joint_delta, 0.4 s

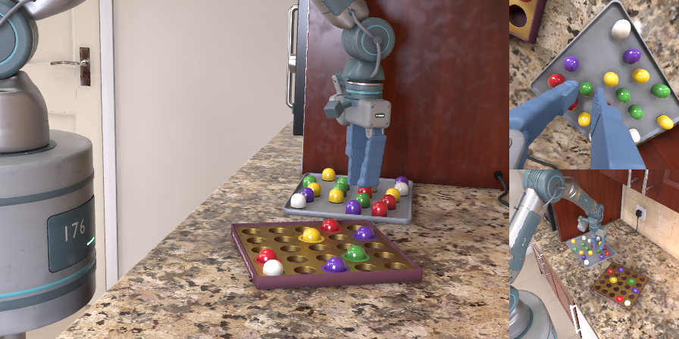R joints -27 47 90 0 44 -9, 572 280 51, -1 -1 -100, -59 81 0, 26. Torso joints 285. Camera 727 -976 361, -26 94 -23, 96 27 2

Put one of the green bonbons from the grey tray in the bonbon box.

R501520493500487499500
